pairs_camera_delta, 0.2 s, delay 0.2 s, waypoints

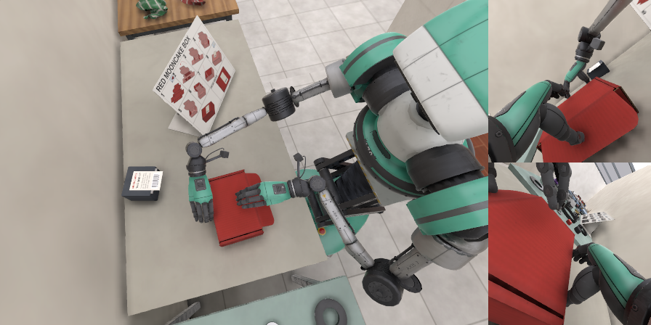R -137 162 811, -7 68 72, 29 71 -64, 85, tips 15 -3 124, 20 97 125, 4 97 125, -12 98 122, -28 97 106. L 29 119 779, -57 42 70, 80 14 58, 94, tips 14 3 124, 21 -106 124, 4 -106 125, -13 -107 121, -28 -104 102. Base. Camera 1639, -3 -41 -91

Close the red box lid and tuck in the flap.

R: position x=-1 y=+1 z=+1 rotation rx=+0.1 ry=+0.3 rz=+0.3 grip=+1 thumb thumb_x=+0 thumb_y=+0 thumb_z=+0 index index_x=+1 index_y=+0 index_z=+0 middle middle_x=+0 middle_y=+0 middle_z=+0 ring ring_x=+0 ring_y=+0 ring_z=+0 little little_x=+0 little_y=+0 little_z=+0 | L: position x=+0 y=+18 z=+38 rotation rx=-0.1 ry=-0.1 rz=+0.1 grip=+2 thumb thumb_x=+2 thumb_y=+5 thumb_z=-1 index index_x=+0 index_y=+0 index_z=+0 middle middle_x=+0 middle_y=+0 middle_z=+0 ring ring_x=+0 ring_y=+0 ring_z=+0 little little_x=+0 little_y=+0 little_z=+0 | base forward=+0 left=+0 turn_left=+0.0
